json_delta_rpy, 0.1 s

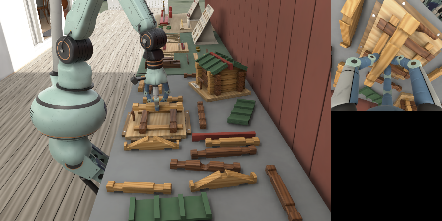R 205 -357 113, -1 -3 -100, 40 92 -3, 24, tips 0 -27 147, 12 10 145, -13 10 145. Base. Camera -182 -1366 604, 35 83 -43, 91 -40 -5

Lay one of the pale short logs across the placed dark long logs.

{"arm": {"position": {"x": 11.4, "y": 23.2, "z": -0.3}, "rotation": {"roll": 0.0, "pitch": 0.0, "yaw": -0.4}, "grip": 0.06}}
